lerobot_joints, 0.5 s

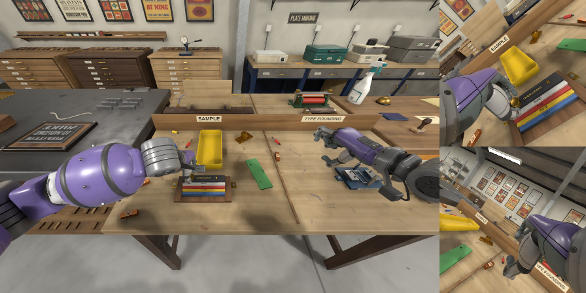R joints -17 77 26 121 72 -10 3, 486 -306 1053, 56 26 -79, 72 33 61, 28, tips 16 17 107, 16 76 108, 6 43 74, -10 40 66. L joints 77 44 -70 124 33 -86 70, 467 103 946, -1 0 -100, -100 4 1, 27, tips 15 -25 124, 24 -68 125, 6 -68 125, -10 -40 65. Torso joints 469. Base. Head 0 42. Camera 152 0 1364, 74 0 -67, 0 -100 0
{"right_j1.pos": -16.6, "right_j2.pos": 77.1, "right_j3.pos": 26.3, "right_j4.pos": 121.3, "right_j5.pos": 71.8, "right_j6.pos": -10.1, "right_j7.pos": 3.3, "right_grip.pos": 29, "right_thumb_x.pos": 16.1, "right_thumb_y.pos": 16.8, "right_thumb_z.pos": 107.1, "right_index_x.pos": 16.1, "right_index_y.pos": 76.4, "right_index_z.pos": 107.7, "right_middle_x.pos": 6.4, "right_middle_y.pos": 43.2, "right_middle_z.pos": 74.3, "right_ring_x.pos": -9.9, "right_ring_y.pos": 40.5, "right_ring_z.pos": 65.5, "left_j1.pos": 77.3, "left_j2.pos": 44.0, "left_j3.pos": -70.1, "left_j4.pos": 123.6, "left_j5.pos": 33.1, "left_j6.pos": -86.2, "left_j7.pos": 69.6, "left_grip.pos": 28, "left_thumb_x.pos": 14.7, "left_thumb_y.pos": -25.5, "left_thumb_z.pos": 124.0, "left_index_x.pos": 23.8, "left_index_y.pos": -67.7, "left_index_z.pos": 125.0, "left_middle_x.pos": 5.9, "left_middle_y.pos": -67.7, "left_middle_z.pos": 124.9, "left_ring_x.pos": -10.3, "left_ring_y.pos": -40.0, "left_ring_z.pos": 65.5, "t1.pos": 469.0, "forward.pos": 0.0, "left.pos": 0.0, "turn_left.pos": 0.0, "pan.pos": -0.1, "tilt.pos": 41.9}

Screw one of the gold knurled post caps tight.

{"right_j1.pos": -16.7, "right_j2.pos": 77.1, "right_j3.pos": 26.6, "right_j4.pos": 121.4, "right_j5.pos": 72.0, "right_j6.pos": -10.1, "right_j7.pos": 3.1, "right_grip.pos": 29, "right_thumb_x.pos": 16.1, "right_thumb_y.pos": 16.7, "right_thumb_z.pos": 107.2, "right_index_x.pos": 16.0, "right_index_y.pos": 76.5, "right_index_z.pos": 107.7, "right_middle_x.pos": 6.5, "right_middle_y.pos": 43.2, "right_middle_z.pos": 74.4, "right_ring_x.pos": -9.9, "right_ring_y.pos": 40.4, "right_ring_z.pos": 65.0, "left_j1.pos": 77.8, "left_j2.pos": 37.0, "left_j3.pos": -71.0, "left_j4.pos": 121.9, "left_j5.pos": 28.1, "left_j6.pos": -102.2, "left_j7.pos": 86.7, "left_grip.pos": 28, "left_thumb_x.pos": 14.8, "left_thumb_y.pos": -25.6, "left_thumb_z.pos": 124.0, "left_index_x.pos": 23.8, "left_index_y.pos": -67.7, "left_index_z.pos": 125.0, "left_middle_x.pos": 5.8, "left_middle_y.pos": -67.8, "left_middle_z.pos": 124.8, "left_ring_x.pos": -10.3, "left_ring_y.pos": -40.0, "left_ring_z.pos": 65.6, "t1.pos": 468.5, "forward.pos": -0.2, "left.pos": -0.1, "turn_left.pos": 0.0, "pan.pos": -0.1, "tilt.pos": 41.9}
